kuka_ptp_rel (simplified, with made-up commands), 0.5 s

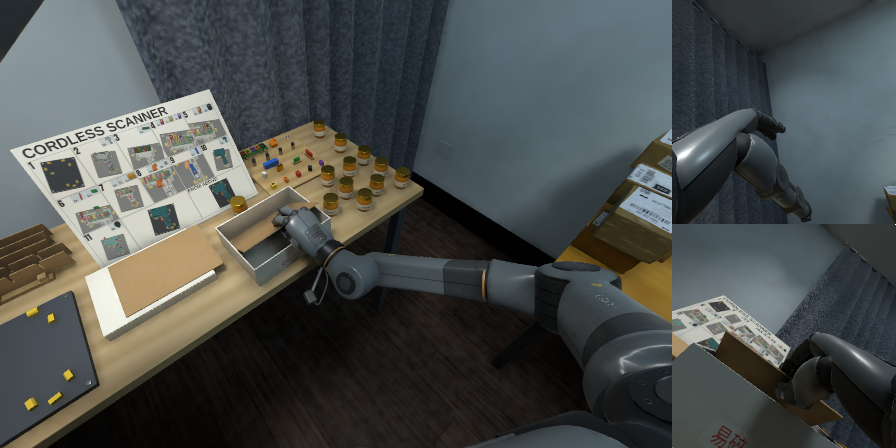R joints 37 44 -70 83 -93 -37 151, 613 0 89, 75 44 -50, 42 28 86, 0, tips 16 40 122, 24 55 124, 6 55 123, -14 43 56. L joints 85 43 -37 94 -112 37 -129, 538 -159 604, 25 -82 -52, -65 26 -72, 96, tips 17 13 122, 29 -106 123, 6 -107 125, -13 -40 67. Torso joints 658. Base. Camera 127 -18 611, 66 -15 -74, -22 -97 0

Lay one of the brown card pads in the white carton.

R: PTP_REL {A1 0.01, A2 -0.25, A3 -0.22, A4 -0.50, A5 -0.37, A6 -0.23, A7 0.40}
L: PTP_REL {A1 -2.74, A2 -3.15, A3 2.96, A4 -0.12, A5 2.09, A6 -9.83, A7 -5.57}
SET_torso({t1 2.9})
